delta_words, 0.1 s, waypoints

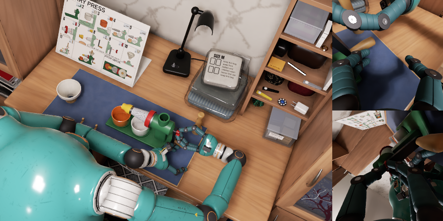R 169 1307 737, -89 0 45, -28 77 -57, 3, tips 0 -11 144, 12 6 145, -12 14 147. L 170 1396 668, 76 57 30, 37 0 -93, 79, tips 0 49 145, 12 -47 147, -12 -48 147. Base. Camera 1442, 7 84 54, 100 -8 0

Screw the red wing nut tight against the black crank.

R near 1 tipnear 14 tipleft 7 close 3t500524486i500484491m500477489 L right 0 tipaway 0 open 1t500501500i500500500m500500500 B500500500
